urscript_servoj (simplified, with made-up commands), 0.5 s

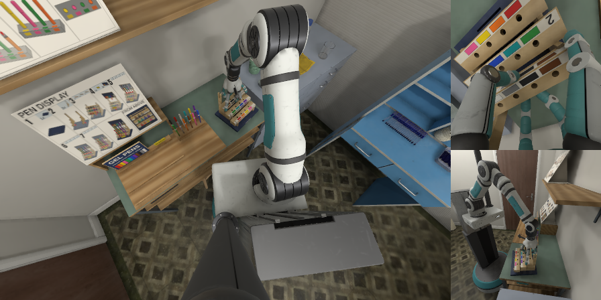R joints -7 41 96 -1 43 -33, 619 70 968, -1 -1 -100, 75 66 -1, 38, tips 0 -30 147, 90 -31 145, 15 21 146, -15 21 147, -92 -32 143. Torso joints 786. Base. Camera -2 181 1706, 36 -4 -93, -11 -99 0
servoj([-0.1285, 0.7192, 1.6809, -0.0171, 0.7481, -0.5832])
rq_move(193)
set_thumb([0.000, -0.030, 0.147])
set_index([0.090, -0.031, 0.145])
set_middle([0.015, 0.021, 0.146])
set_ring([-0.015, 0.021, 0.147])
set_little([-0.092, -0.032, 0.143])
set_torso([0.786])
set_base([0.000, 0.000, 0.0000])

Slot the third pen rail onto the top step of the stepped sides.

servoj([-0.1284, 0.7208, 1.6801, -0.0163, 0.7485, -0.5843])
rq_move(187)
set_thumb([0.000, -0.032, 0.147])
set_index([0.089, -0.031, 0.145])
set_middle([0.016, 0.023, 0.146])
set_ring([-0.016, 0.022, 0.147])
set_little([-0.094, -0.032, 0.143])
set_base([0.000, 0.000, -0.0001])
